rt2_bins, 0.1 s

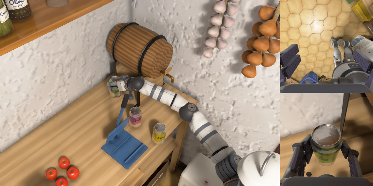R 493 -772 153, 47 -64 -60, -86 -50 -13, 64. L 344 220 288, 0 0 -100, 0 -100 0, 120. Camera 462 246 1137, -7 -69 -72, -100 8 2

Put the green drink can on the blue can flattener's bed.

0 120 139 137 141 127 120 123 128 128 128 128 128 128 0
